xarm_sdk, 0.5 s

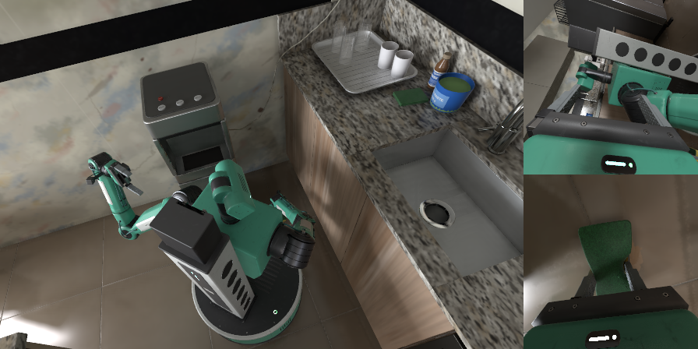R 516 70 22, 8 3 -100, 55 -83 2, 52. L -8 409 885, -11 -99 -2, -7 2 -100, 110. Camera -299 -399 1757, 49 34 -80, 46 -88 -9
right.set_servo_cartesian([516.1, 70.4, 21.8, 178.8, -5.1, 33.8])
right.set_gripper_position(400)
left.set_servo_cartesian([-8.3, 409.3, 885.0, -90.9, -4.3, 174.0])
left.set_gripper_position(850)

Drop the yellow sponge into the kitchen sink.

right.set_servo_cartesian([550.7, 42.1, 21.7, 179.2, -4.9, 33.8])
right.set_gripper_position(385)
left.set_servo_cartesian([-8.2, 409.5, 884.6, -90.9, -4.3, 174.0])
